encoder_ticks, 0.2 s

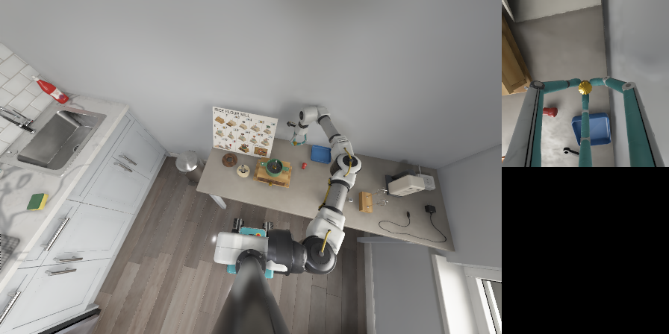R joints 84 29 -94 46 -89 81 -116, 703 -233 71, 0 0 -100, 68 -73 0, 21, tips 0 -17 198, 14 8 199, -15 9 199. Torso joints 433. Base. Camera 44 -1 1075, 40 5 -91, 11 -99 0
3005,2381,976,2568,1036,2965,724,21,0,-17,198,14,8,199,-15,9,199,433,0,0,2048

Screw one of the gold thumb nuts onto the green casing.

3013,2384,977,2573,1037,2974,726,6,0,2,191,-11,-7,187,11,-7,187,433,0,0,2048
